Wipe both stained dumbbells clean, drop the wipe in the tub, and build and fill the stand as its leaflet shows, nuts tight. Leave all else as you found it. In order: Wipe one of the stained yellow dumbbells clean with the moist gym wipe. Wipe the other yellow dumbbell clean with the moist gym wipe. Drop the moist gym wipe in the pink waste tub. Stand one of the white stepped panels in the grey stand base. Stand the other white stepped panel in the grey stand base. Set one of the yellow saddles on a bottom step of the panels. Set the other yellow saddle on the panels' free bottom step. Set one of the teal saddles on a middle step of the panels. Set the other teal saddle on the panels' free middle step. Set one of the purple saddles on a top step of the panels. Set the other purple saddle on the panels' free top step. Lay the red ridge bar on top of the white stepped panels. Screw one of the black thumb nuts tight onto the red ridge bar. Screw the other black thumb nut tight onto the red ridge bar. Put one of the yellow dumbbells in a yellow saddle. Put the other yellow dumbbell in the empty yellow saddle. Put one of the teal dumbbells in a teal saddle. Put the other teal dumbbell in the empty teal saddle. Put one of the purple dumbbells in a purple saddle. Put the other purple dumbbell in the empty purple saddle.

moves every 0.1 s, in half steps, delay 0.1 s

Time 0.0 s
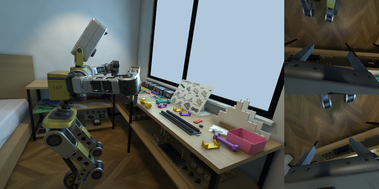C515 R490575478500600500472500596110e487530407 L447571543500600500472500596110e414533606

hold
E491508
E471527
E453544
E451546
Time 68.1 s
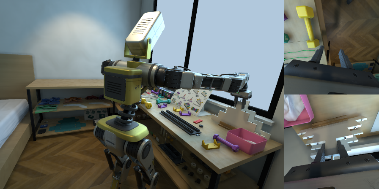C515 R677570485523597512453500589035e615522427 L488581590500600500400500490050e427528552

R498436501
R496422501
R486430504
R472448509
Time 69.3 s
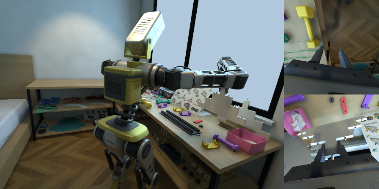C515 R645547493523596512455499589035e615515420 L488581590500600500400500490050e427528552

R400502526501500502500
R401510525e499496520
R401516525501502502500e498494523
R401518525e498500533
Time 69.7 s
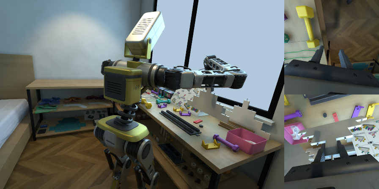C515 R623547499523596513456498590035e615515423 L488581590500600500400500490050e427528552

R404520526
R406522525
R409522522501502502500
R419524519
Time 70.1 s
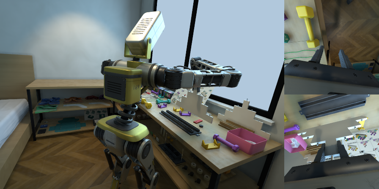C515 R601552505523597513457498590035e614515432 L488581590500600500400500490050e427528552

R440532514
R461538510
R480540506
R492534503
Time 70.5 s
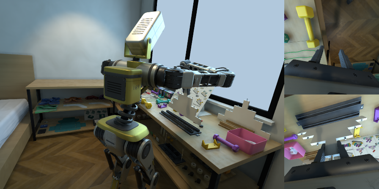C515 R587559508522597513458497591035e612518440 L488581590500600500400500491050e427528552

R497518499
R500504500
R500498500
hold
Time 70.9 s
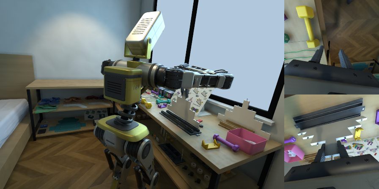C515 R586564508522597513457497590035e612520440 L488581590500600500400500490050e427528552

hold
R501498502
R502500503
R501504502
R500506500
R500508500
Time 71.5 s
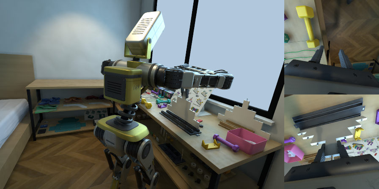C515 R587565509522597513457497590035e612520440 L488581590500600500400500490050e427528552

R500508500
R501508497
R501506494
R501504497499498498500
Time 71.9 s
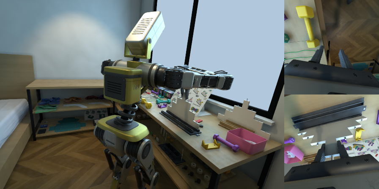C515 R587567508522597514457497590035e612521440 L488581590500600500400500490050e427528552

R500504500
R499502503497500499500
R498502504
R498500501499500498500
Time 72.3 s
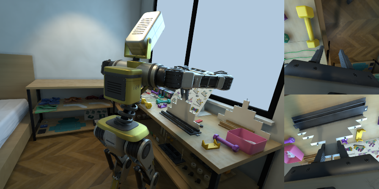C515 R587568509522597512457499590035e612522440 L488581590500600500400500490050e427528552

hold
R500498500
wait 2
R498504501499500498500
R498510501
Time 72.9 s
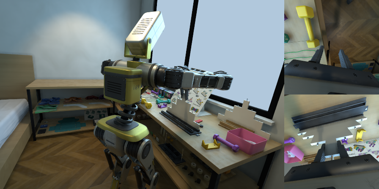C515 R587569509523597512457499590035e612522441 L488581590500600500400500490050e427528552

R499512503
R499510503
hold
hold
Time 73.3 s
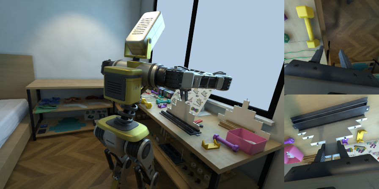C515 R586571509523597511457500590036e611523442 L488581590500600500400500491050e427528552

hold
R500500500500500500512
hold
hold
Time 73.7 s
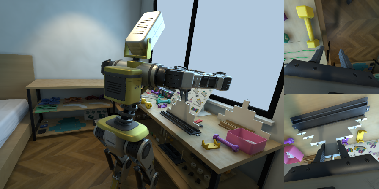C515 R586571509523597511457500590048e611523442 L488581590500600500400500490050e427528552

hold
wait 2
R499486498
R499470498
R500450500
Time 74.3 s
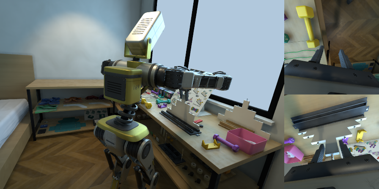C515 R586569509523597511457500590047e611522442 L488581590500600500400500490050e427528552

R500436500
R500430500
R500432500e497454502
R500446500e496448498
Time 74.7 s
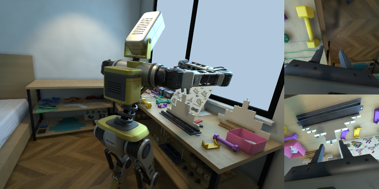C515 R586555509523597511457500590047e611517443 L488581590500600500400500490050e427528552

R500462500e496466501
R500482500e497486502
hold
R500500500
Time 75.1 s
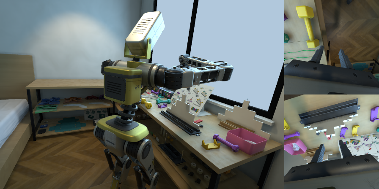C515 R586548509523597511457500590047e610509443 L488581590500600500400500490050e427528552

hold
B500500502
B500500511
B500500528
R497500502 B500500544
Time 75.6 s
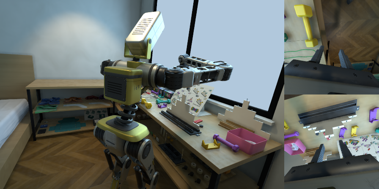C515 R585548511523597512455500589047e610509444 L485581590500600500401500488050e425528552

L496500500 B500500551
B500500546
B500500533
B500500515
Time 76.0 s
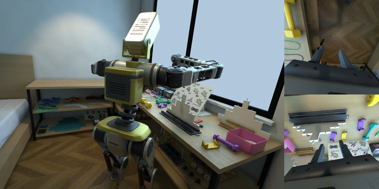C515 R573548525521597515443500582047e608509462 L463581588500600500403500474050e410528542

R504500498 L504500500
hold
hold
hold
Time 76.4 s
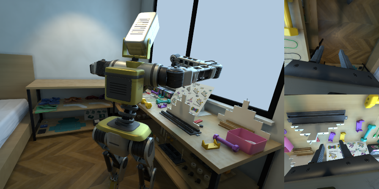C515 R572548526521597515442500581047e608509465 L462581588500600500404500473050e408528540

R517500495
R538500488501502497503
R561500480503502497500
R577500475503502497500
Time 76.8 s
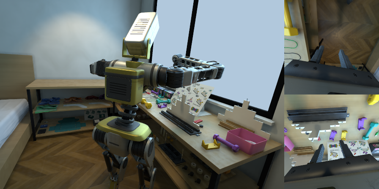C515 R578548524522596516442500581050e610510462 L462581588500600500404500473050e408528540

R588500472503504497500
R594500470502504495503
R598500470502504495500
R598500470503504497500
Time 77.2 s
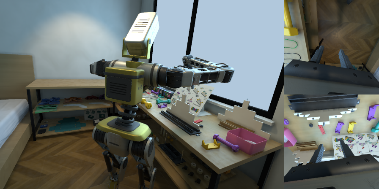C515 R598548518526595517444500583053e615512447 L462581588500600500404500473050e408528540

R596500469504504494500
R596500469504504494503
R596500469502504495500
R596500471502504495500
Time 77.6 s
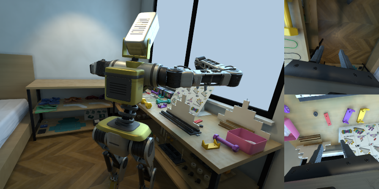C515 R620548511529594519447500585056e617515433 L461581588500600500404500473050e408528540

R596500469504504494500
R596500469504504494504
R596500469502504495500
R596500471502504495500
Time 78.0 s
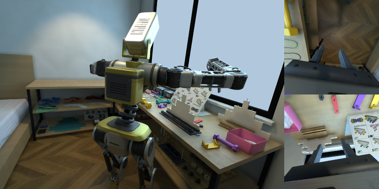C515 R641548504533592520449500586060e617516424 L461581588500600500404500473050e408528540

R596500469504504494500
R596500469504504494503e496494486
R598498468502504495500
R596498471502504495500
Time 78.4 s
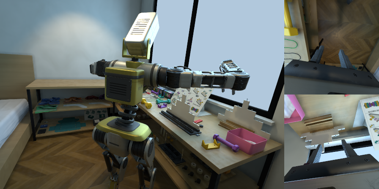C515 R663549497537590521452500588063e617516420 L461581588500600500404500473050e408528540

R590500472504504494500
R583500475
R566498480502502495500
R543500488500502496503
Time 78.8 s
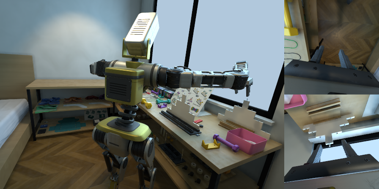C515 R682548491540589522454500589063e617516422 L462581588500600500404500473050e408528540

R521500493
R506500499
hold
hold
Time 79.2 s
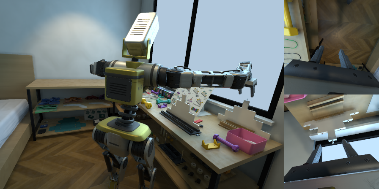C515 R686548489542588521454500589066e617516424 L461581588500600500404500473050e408528540

hold
hold
R506516504
R515534509
R521550513
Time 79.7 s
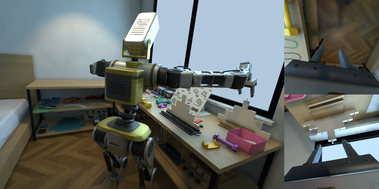C515 R687550490542588521454500589066e617516425 L461581588500600500404500473050e408528540

R526560515
R529562516
R526558515
R520546511502500499500
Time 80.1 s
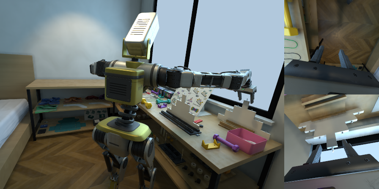C515 R692562493542588521454500589066e618519431 L462581588500600500404500473050e408528540

R514532507
R509516505
hold
hold
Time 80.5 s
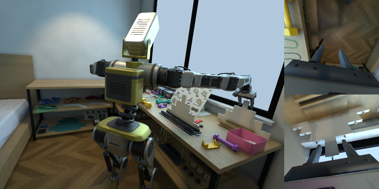C515 R696570495542588522454500589066e617522437 L462581588500600500404500473050e408528540

R500498500500500500460
R500500500500500500460
R500500500500500500460
R498500501500500500490
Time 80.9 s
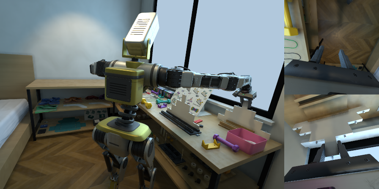C515 R696570495542588522454500589035e617522437 L462581588500600500404500473050e408528540

R498500501500500500490
R500500500500498500490
hold
hold
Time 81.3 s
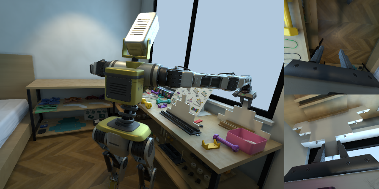C515 R696570495542588522454500589035e617522436 L462581588500600500404500473050e408528540

hold
hold
R498482501
R498462501
R496440502
